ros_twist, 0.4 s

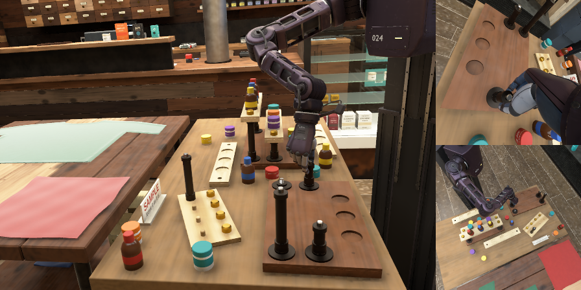R 411 -8 83, -30 -11 -95, 88 35 -32, 11, tips 12 22 105, 13 55 105, 6 37 53, -8 35 48, -18 34 43. Base. Camera 1058 610 477, -48 -81 -34, -84 54 -7

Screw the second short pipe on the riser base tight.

twist: {linear: {x: 0.001, y: 0.000, z: -0.001}, angular: {x: 0.01, y: -0.01, z: -2.06}}
gripper: {position: 0.000}
thumb: {thumb_x: 0.000, thumb_y: 0.000, thumb_z: 0.000}
index: {index_x: 0.000, index_y: 0.000, index_z: 0.000}
middle: {middle_x: 0.000, middle_y: 0.002, middle_z: -0.002}
ring: {ring_x: -0.002, ring_y: 0.002, ring_z: -0.002}
little: {little_x: -0.001, little_y: 0.003, little_z: 0.001}
cmd_vel: {linear: {x: 0.000, y: 0.000}, angular: {z: 0.000}}
